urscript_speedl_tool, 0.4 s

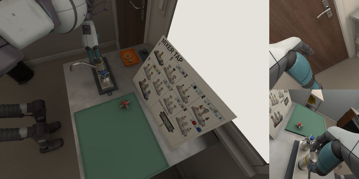R -183 471 482, 0 100 1, 9 1 -100, 30, tips 24 32 153, 33 84 154, 8 82 154. L -435 415 996, 0 100 0, -91 0 -41, 119, tips 22 14 152, 30 -130 154, 6 -130 154. Base. Camera 618, 2 85 52, 100 -2 0

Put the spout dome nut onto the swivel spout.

speedl(in_tool([0.000, 0.000, 0.000, 0.00, -0.01, 0.04]), a=5) # right
rq_move(221) # right
set_thumb([0.000, 0.000, 0.000]) # right
set_index([0.000, 0.000, 0.000]) # right
set_middle([0.000, 0.000, 0.000]) # right
speedl(in_tool([0.000, 0.000, 0.000, 0.00, 0.00, 0.00]), a=5) # left
rq_move(0) # left
set_thumb([0.000, 0.000, 0.000]) # left
set_index([0.000, 0.000, 0.000]) # left
set_middle([0.000, 0.000, 0.000]) # left
set_base([0.000, 0.000, 0.000])
